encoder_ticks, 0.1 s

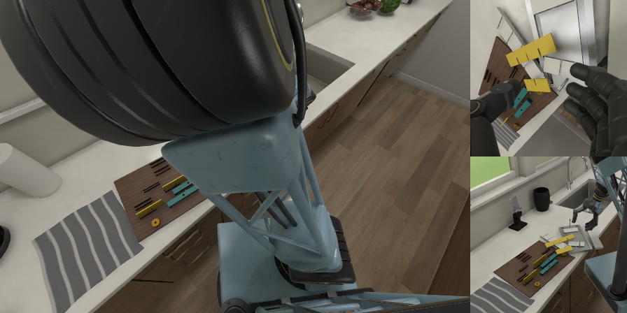R joints -82 27 -96 143 66 59 57, 466 101 1089, 18 40 -90, -40 -81 -43, 65, tips 0 -52 176, 30 38 178, 0 36 178, -30 35 178. Torso joints 539. Camera 10 197 1678, 55 -6 -83, -11 -99 0
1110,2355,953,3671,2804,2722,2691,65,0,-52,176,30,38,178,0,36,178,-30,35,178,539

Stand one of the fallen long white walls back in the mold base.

1188,2310,991,3682,2806,2726,2613,50,0,-41,176,30,30,178,0,31,178,-30,30,178,538
